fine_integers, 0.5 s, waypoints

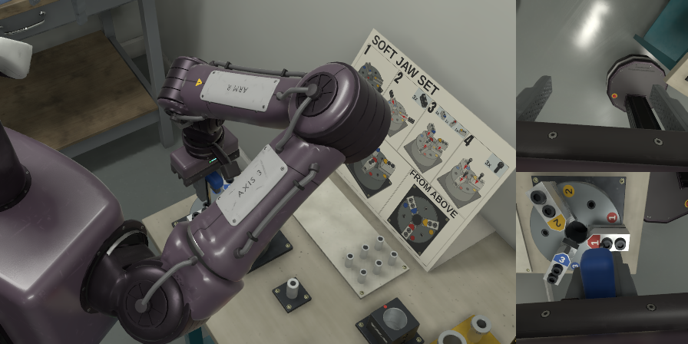R 371 -74 1058, 0 0 -100, -93 37 0, 19. L 495 347 1214, 0 0 -100, 0 -100 0, 110. Base. Camera -191 -500 1973, 55 31 -78, 51 -86 1
37140,-7386,105827,-17663,25969,-59,1928,49529,34711,121363,31402,-6,-33,11000,0,0,0

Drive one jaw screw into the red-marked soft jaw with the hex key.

36762,-6734,105739,-28718,12794,-9,8,49522,34702,121354,31406,-14,-21,11000,-38,-13,-2
